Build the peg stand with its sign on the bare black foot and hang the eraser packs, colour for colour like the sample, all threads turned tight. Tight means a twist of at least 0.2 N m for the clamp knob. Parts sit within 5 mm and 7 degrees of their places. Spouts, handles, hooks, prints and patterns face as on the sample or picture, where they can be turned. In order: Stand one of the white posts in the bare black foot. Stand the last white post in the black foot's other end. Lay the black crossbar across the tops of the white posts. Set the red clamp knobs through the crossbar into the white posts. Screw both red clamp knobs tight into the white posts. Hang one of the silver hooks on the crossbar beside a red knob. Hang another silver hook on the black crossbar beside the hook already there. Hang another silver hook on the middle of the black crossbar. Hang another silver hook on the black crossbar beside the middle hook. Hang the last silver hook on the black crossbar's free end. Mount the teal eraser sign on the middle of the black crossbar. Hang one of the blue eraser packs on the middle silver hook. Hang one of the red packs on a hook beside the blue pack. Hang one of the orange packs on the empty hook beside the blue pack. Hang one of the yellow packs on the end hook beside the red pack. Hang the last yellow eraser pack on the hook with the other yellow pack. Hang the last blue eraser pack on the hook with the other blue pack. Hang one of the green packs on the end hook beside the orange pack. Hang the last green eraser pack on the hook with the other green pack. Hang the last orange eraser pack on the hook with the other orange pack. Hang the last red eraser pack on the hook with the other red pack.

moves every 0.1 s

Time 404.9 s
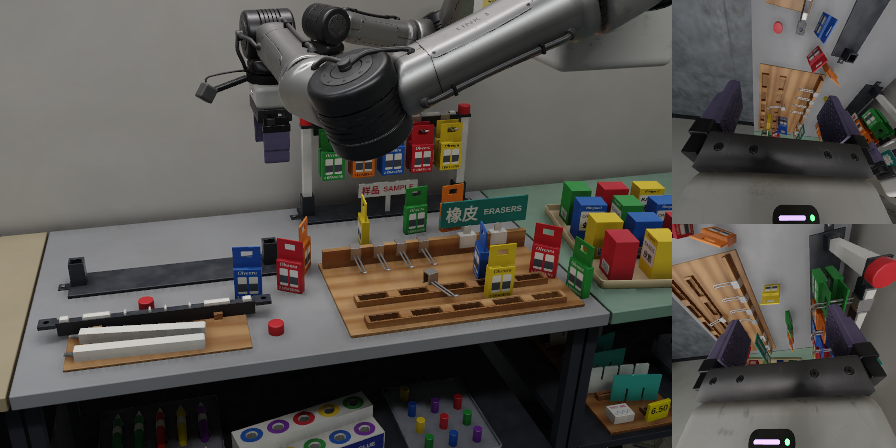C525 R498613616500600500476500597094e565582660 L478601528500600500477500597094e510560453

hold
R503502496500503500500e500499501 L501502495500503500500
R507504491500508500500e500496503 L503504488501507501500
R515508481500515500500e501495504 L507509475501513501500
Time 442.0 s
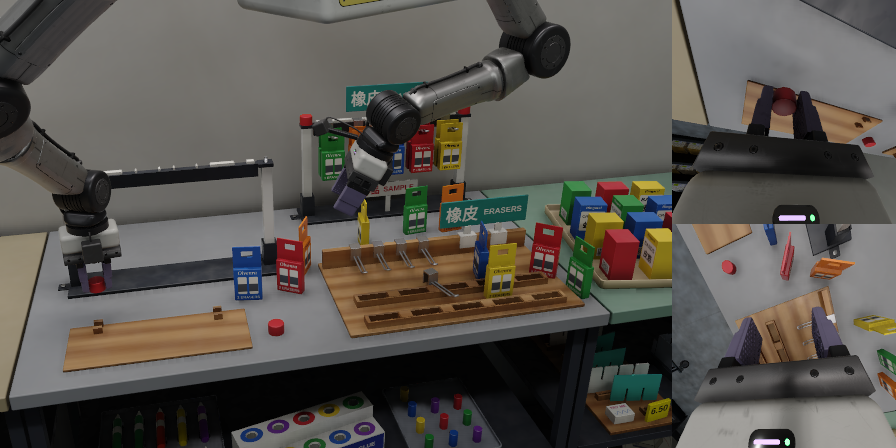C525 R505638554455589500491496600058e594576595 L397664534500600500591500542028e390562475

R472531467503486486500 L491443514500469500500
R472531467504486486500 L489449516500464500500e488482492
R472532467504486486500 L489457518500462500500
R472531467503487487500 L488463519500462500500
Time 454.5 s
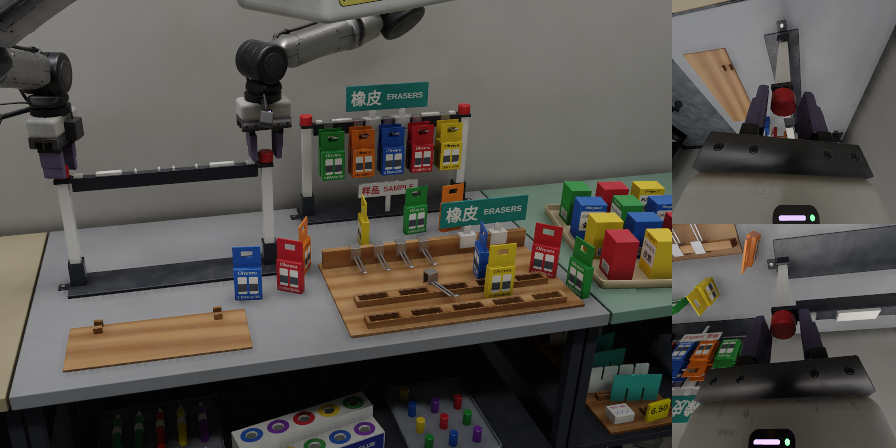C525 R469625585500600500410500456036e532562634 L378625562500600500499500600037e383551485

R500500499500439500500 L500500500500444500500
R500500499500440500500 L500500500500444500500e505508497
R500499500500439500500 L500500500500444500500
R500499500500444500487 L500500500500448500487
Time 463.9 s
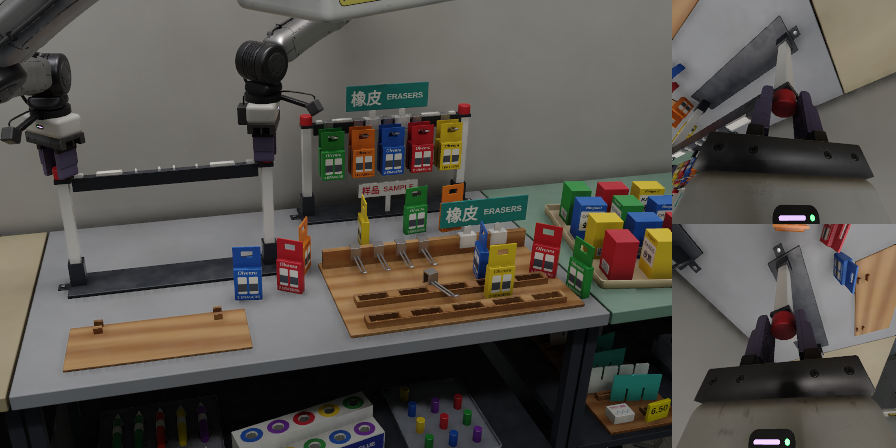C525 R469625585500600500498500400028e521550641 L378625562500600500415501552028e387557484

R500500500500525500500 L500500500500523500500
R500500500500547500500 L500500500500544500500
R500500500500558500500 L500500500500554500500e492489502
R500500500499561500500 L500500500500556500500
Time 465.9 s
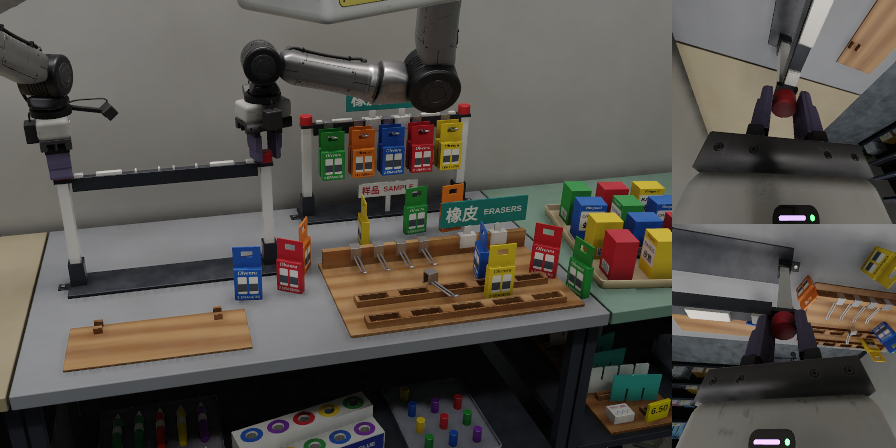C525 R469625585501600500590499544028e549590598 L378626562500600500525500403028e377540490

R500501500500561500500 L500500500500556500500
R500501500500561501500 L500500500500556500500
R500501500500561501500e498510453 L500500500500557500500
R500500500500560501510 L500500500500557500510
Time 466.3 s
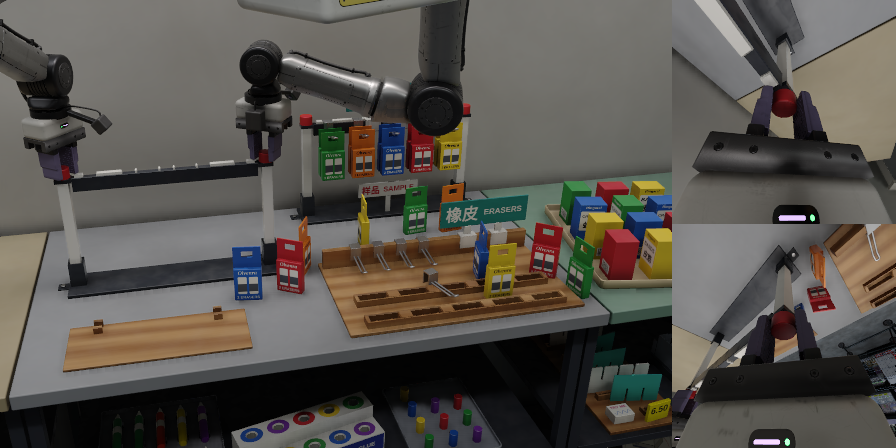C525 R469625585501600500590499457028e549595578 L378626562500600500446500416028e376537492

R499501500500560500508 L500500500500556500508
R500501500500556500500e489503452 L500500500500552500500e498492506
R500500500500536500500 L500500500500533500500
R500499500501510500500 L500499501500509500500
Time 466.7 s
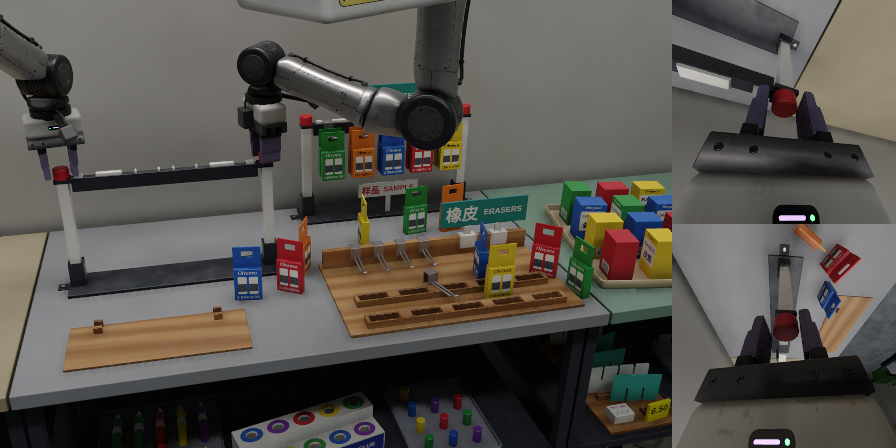C525 R469626585500600499547499412036e545597560 L378626562500600500408500460036e376534494

R499499500501477501500 L501500501500479500500
R499500500500452501500e511498543 L500500501500457500500
R500500501500441500500 L500500500500446500500
R500500501500438500500 L499500500500444500500
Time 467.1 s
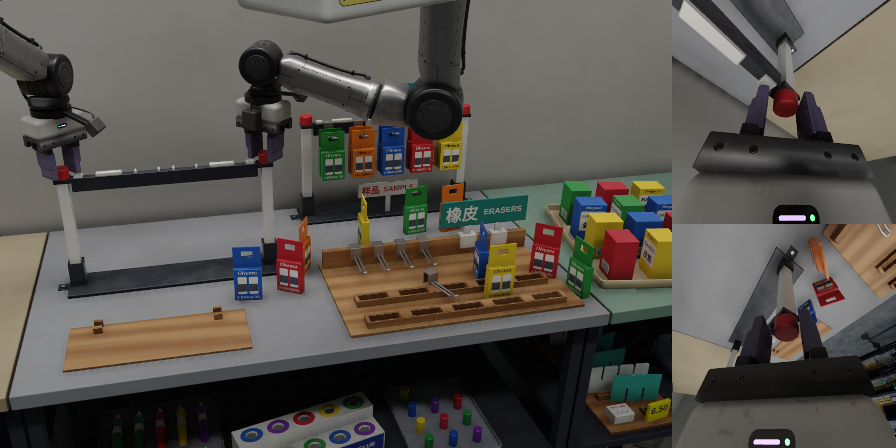C525 R469626585500600500591500459036e548596574 L378626562500600500448500415036e376536493

R500500499500438500500e505490552 L500500499500444500500
R500500500500439500500 L500500500500444500500e501505497
R500500501500439500500 L500500500500444500500
R500500500499439500500 L500500500500444500500
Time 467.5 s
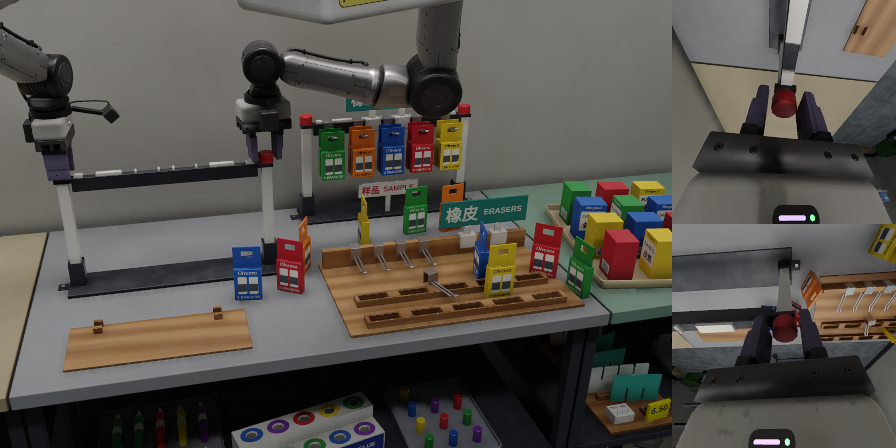C525 R469626585500600501589500546036e549591594 L378626562500600500527500404036e377539491

R500500499499440500500 L500500500500444500500
R500500500499440500500 L500500500500444500500e503507496
R500500500500439500500 L500500500500444500500
R500499500500440500500 L500500500500444500500
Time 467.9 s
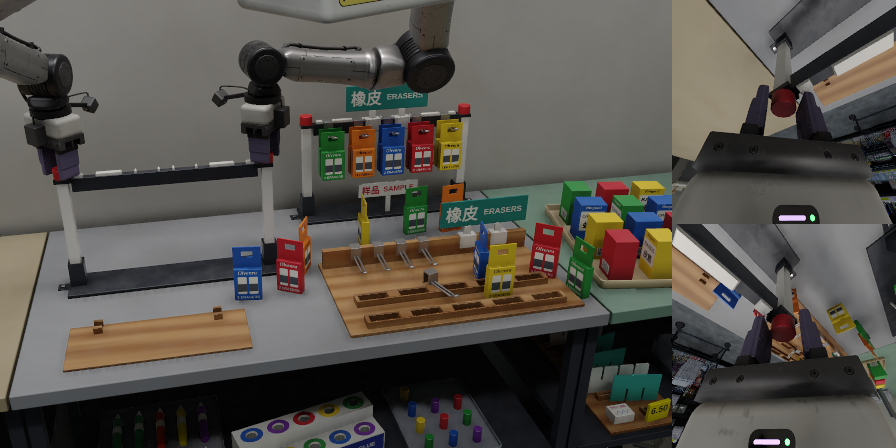C525 R469626585500600501520499598036e547583610 L378626562500600500589500454036e378542489

R500500500500440500500 L500500500500444500500e503507498
R500500500500440500500 L500500500500444500500
R500500500500440500500 L500500501500444500500
R500500500499440500500 L501501500500444500500
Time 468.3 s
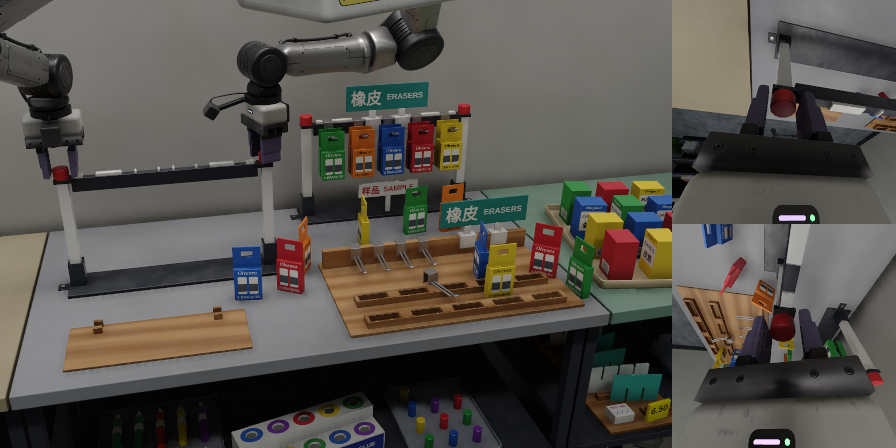C525 R469626585500600500437500578036e542575622 L378626562500600500594500533036e380546488

R500499500499439500500 L500500500500444500500e503507497
R499499500500439500500 L500500500500444500500
R500500500500439500500 L499500499500444500500
R500500500500439500500 L501500499500444500500
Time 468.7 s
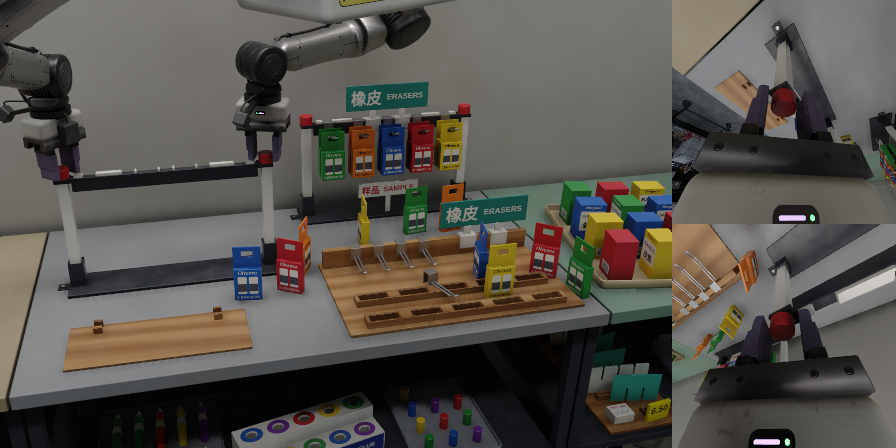C525 R469626585500600500401500510036e535566631 L378626562500600500549500587036e382549486

R500500500500440500500 L500500500500444500500e505509498
R499499500500439501500 L500500501500444500500
R500500500500439500500 L499500500500444500500
R501500500500439500500 L500500500500444500500e506509497
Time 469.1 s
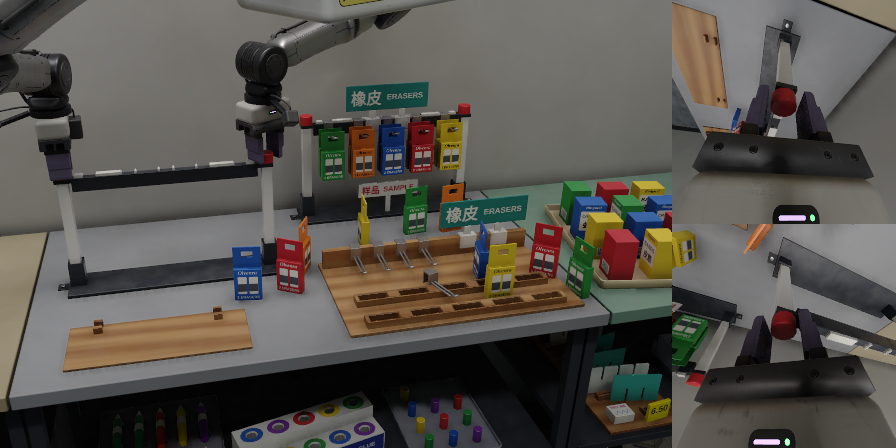C525 R469626585500600500438500422036e528558637 L378626562500600500460500592036e384554485

R500500500500440500500 L500500499500444500500
R500499500500444500487 L500500500500447501487
R500500500500464500500 L501501500500467500500
R500500500 L500500501500488500500
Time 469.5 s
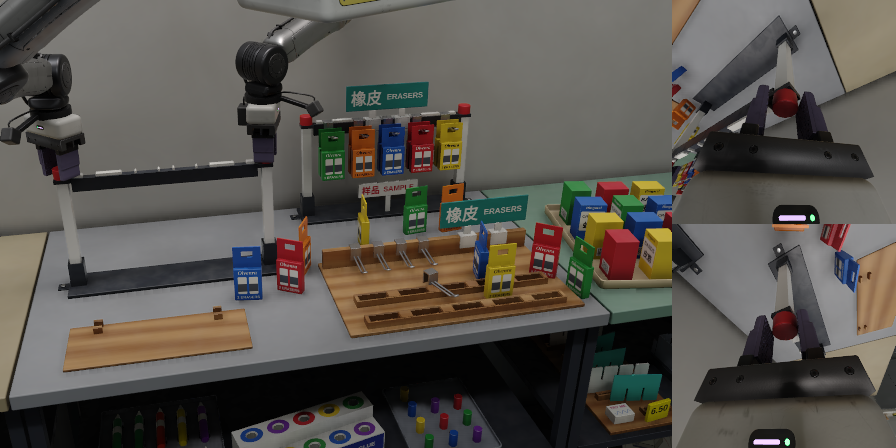C525 R469626585500600500498500400029e521550640 L378626562500600500415500553035e387558484

hold
L500500500
L500500500500500500500
R500500500499500500492
L500500500500500500493
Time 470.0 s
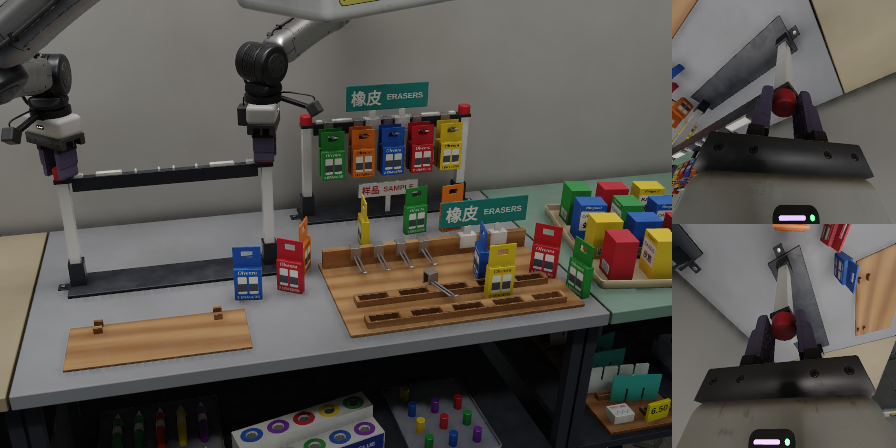C525 R469626585500600500498500400028e521549640 L378626562500600500415500552028e387558484

L500500500500500500504
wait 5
R500500499500524500500 L500500500500523500500e495493501
R500500499500549500500 L500500500500546500500
R500500499499560500500 L500500499500555500500
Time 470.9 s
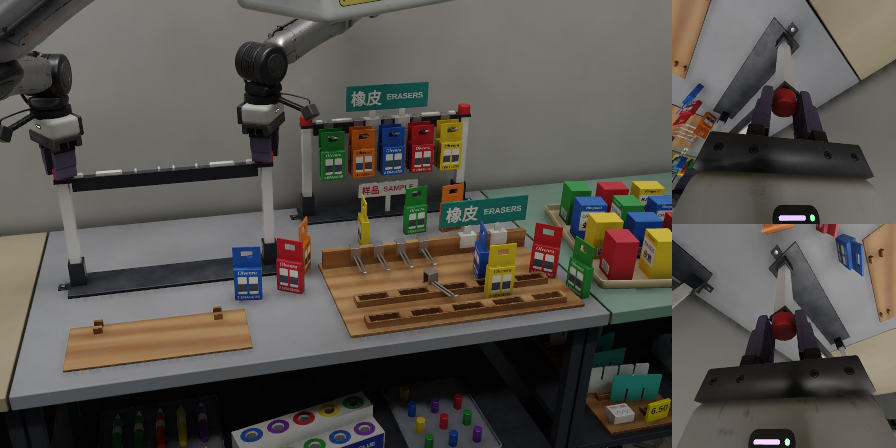C525 R469626585500600501464501407028e524553639 L378626562500600500436500577028e385555485

R500500500499561500500 L501500499500555500500
R500500500499561500500 L500500500500556500500e492488503
R500500500500561500500 L500500500500557500500
R500500500500560500500 L500500500500556500500
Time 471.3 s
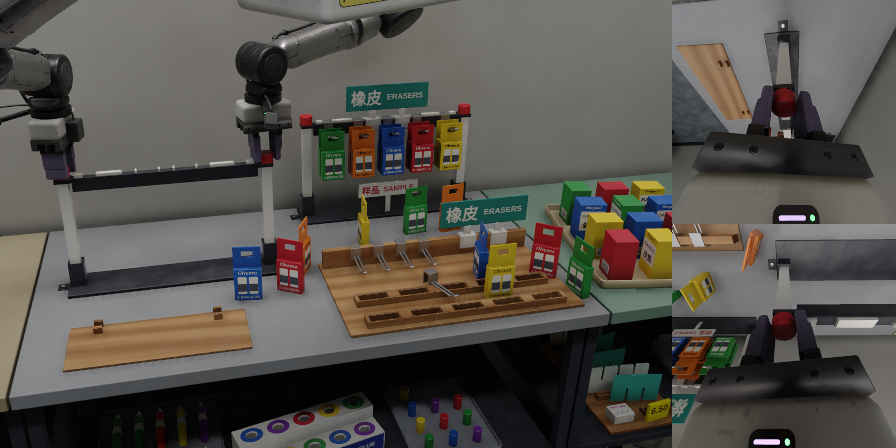C525 R469626585501600500405501469028e532563634 L378626562500600500512500599028e383551486

R500500500500560500500 L500500500500556500500
R499500500500561500500 L500500500500556500500e495489505
R499500500500561500500 L500500500500556500500
R499500500500561500500 L500500500500556500500
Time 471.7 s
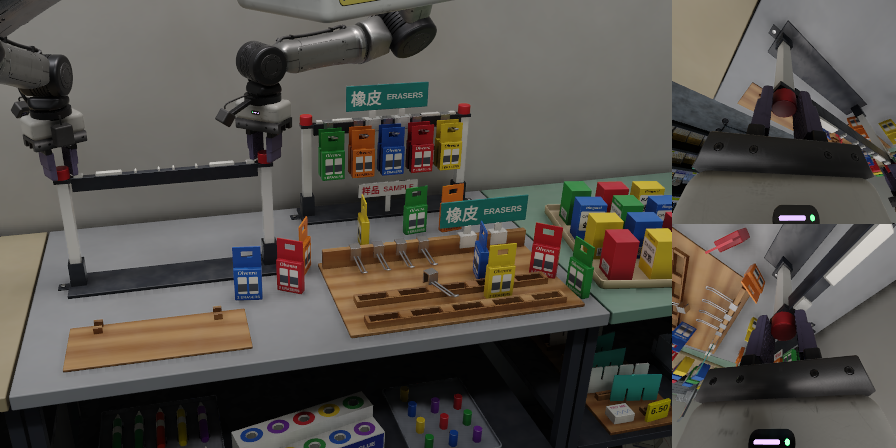C525 R469626585501600500416501554028e539571626 L378626562500600500581500559028e381547487

R500500500500561500500 L500500500499556500500
R499500499500561500500 L500500500499556500500e495490505
R499500499500561500500 L500500500500556500500
R499500500500561500500e510518474 L500500500500557500500
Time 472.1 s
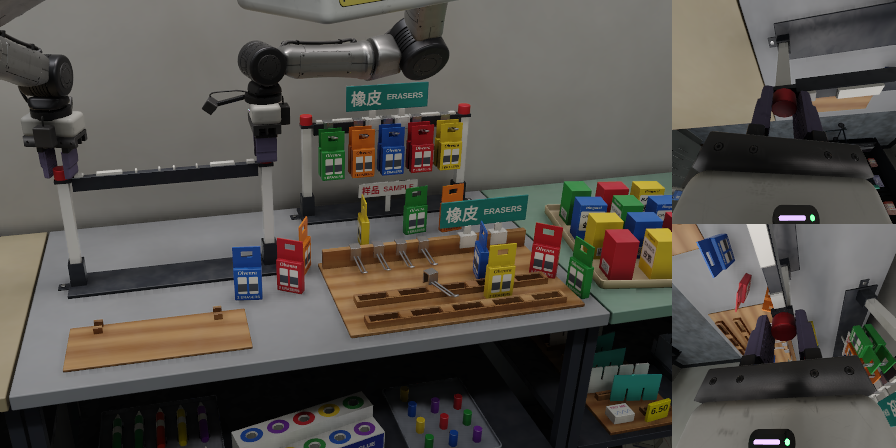C525 R469626585500600500489500599028e545580616 L378626562500600500598500481028e379543489

R500500500500561500500 L500500500500556500500
R500500500500561500500 L500500500500556500500
R500500500500495500500 L500500500500495500500
L500500500500472500500
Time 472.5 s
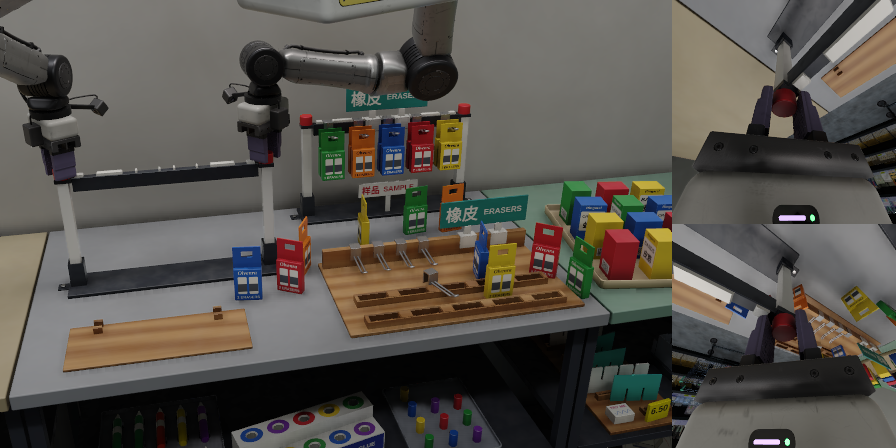C525 R469626584500600500543500590029e547585608 L378626562500600500577500436028e378542489

hold
hold
hold
L500500500500524500500e498495503
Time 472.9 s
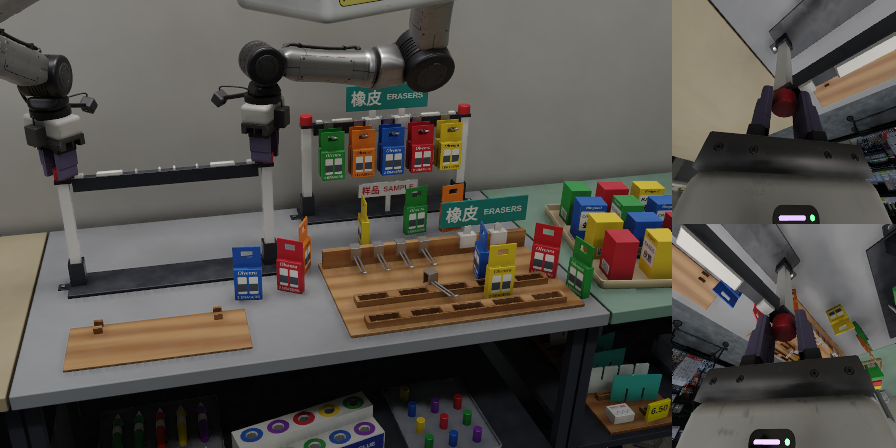C525 R469626585500600500529500596028e546583611 L378626562500600500585500447028e379543489

L500500500500549500500
L501500500500560500500
L501500500500561500500e497491506
L501500500500561500500
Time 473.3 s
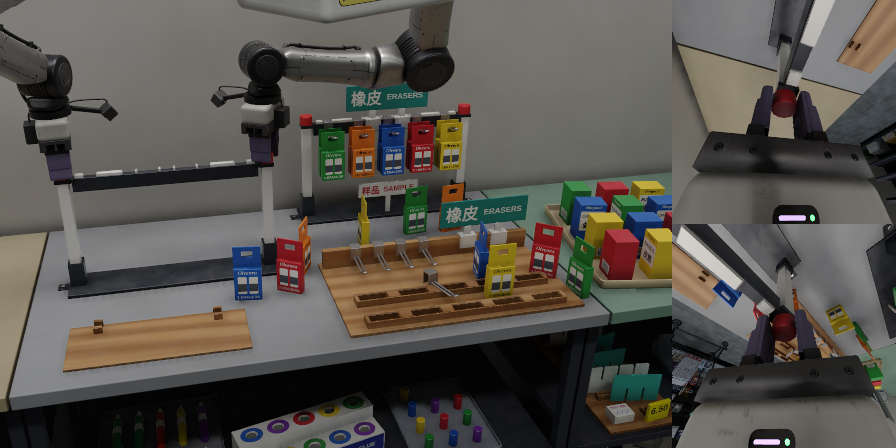C525 R469626585500600500528500596028e546583611 L378626562500600500523500403028e377539491

L500500500500559500500
L500500500500490500490
hold
hold
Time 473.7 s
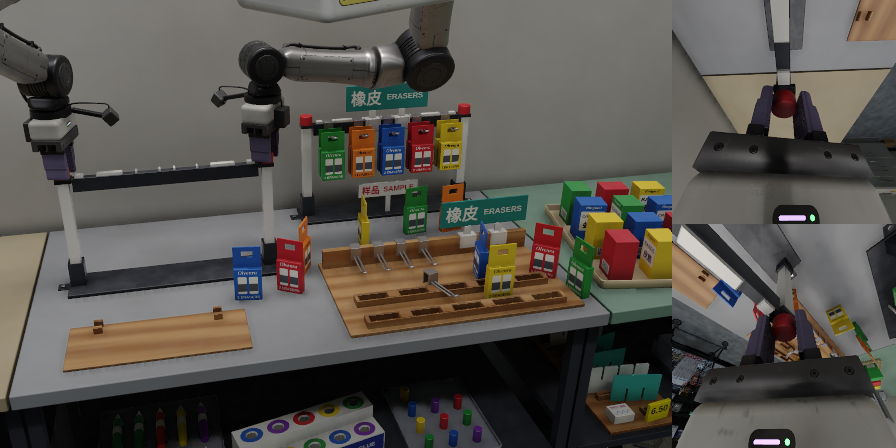C525 R469626585500600500528500596028e546583611 L378626562500600500506500400028e377539491

R500500500 L500500500500496500504
hold
R500500500500502500500 L500500500500501500500
R500500500500508500500 L500500500500508500500
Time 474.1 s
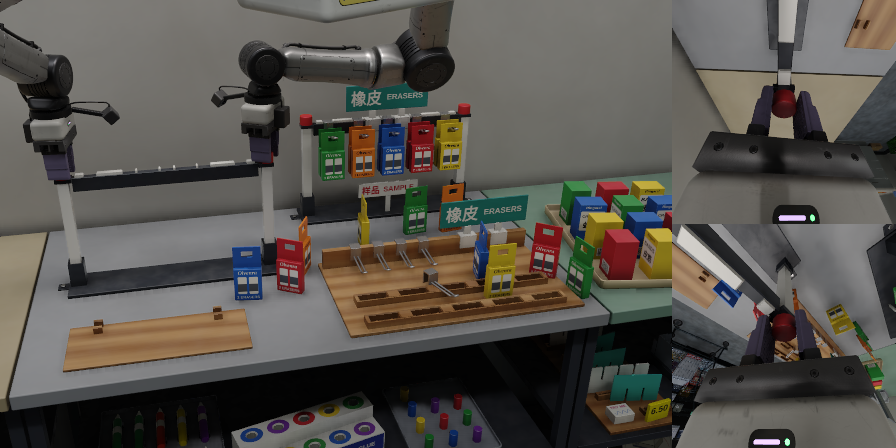C525 R469626585500600500530500596028e546583611 L378626562500600500508500400028e377539491

R500500500500514500500 L500500500500514500500e498495503
R500500500500512500500 L500500500500511500500
R500500500500506500500 L500500500500505500500
hold
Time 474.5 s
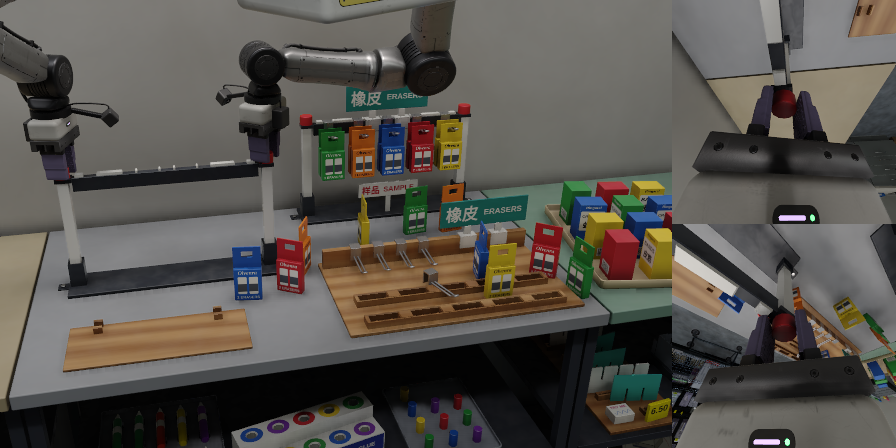C525 R469626585500600500541500591028e547584609 L378626562501600500496500400028e377538492

hold
L500500500500525500500
L500500500500550500500
L500500500500560500500
